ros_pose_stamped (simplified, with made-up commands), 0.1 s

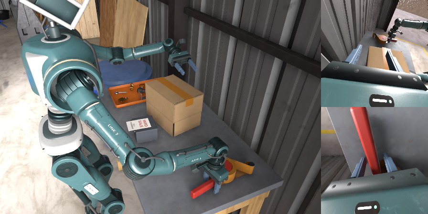R 471 -449 797, 1 0 -100, -17 99 0, 50. L 615 32 1069, 11 -93 -35, -99 -12 0, 70. Base. Camera 41 -947 1609, 32 76 -56, 92 -39 -1
right_pose: {position: {x: 0.4711, y: -0.4487, z: 0.7970}, orientation: {x: -0.083, y: 0.997, z: 0.000, w: 0.003}}
right_gripper: {position: 0.0498}
left_pose: {position: {x: 0.6152, y: 0.0319, z: 1.0685}, orientation: {x: 0.613, y: -0.545, z: 0.429, w: 0.378}}
left_gripper: {position: 0.0700}
base: {forward: 0.0000, left: 0.0000, turn_left: 0.000}

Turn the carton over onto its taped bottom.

right_pose: {position: {x: 0.4711, y: -0.4487, z: 0.8240}, orientation: {x: -0.083, y: 0.997, z: -0.001, w: 0.003}}
right_gripper: {position: 0.0698}
left_pose: {position: {x: 0.6152, y: 0.0319, z: 1.0687}, orientation: {x: 0.613, y: -0.545, z: 0.429, w: 0.378}}
base: {forward: 0.0000, left: 0.0002, turn_left: 0.000}
